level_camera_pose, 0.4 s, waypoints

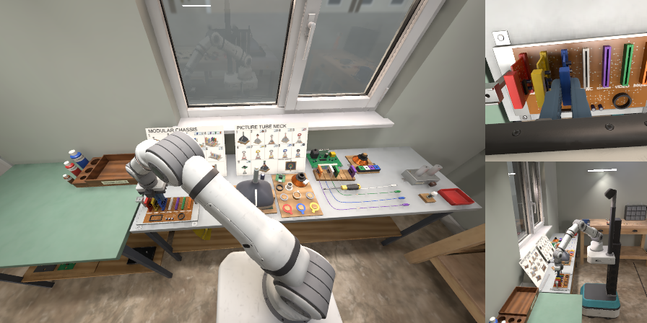R -400 691 415, 0 100 0, 100 0 7, 11. Base. Camera 771, 0 72 69, 100 0 0
R400673354500600500600500507011 B500500500

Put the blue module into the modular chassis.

R400673354500600500600500507026
